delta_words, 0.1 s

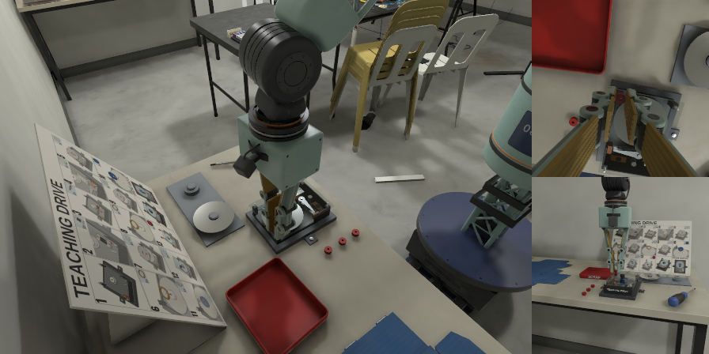R 12 507 404, 0 100 0, -60 0 80, 15. Base. Camera 1360, -2 68 73, 100 3 0

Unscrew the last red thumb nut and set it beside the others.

R up 1 ccw 5 close 7 B500500500
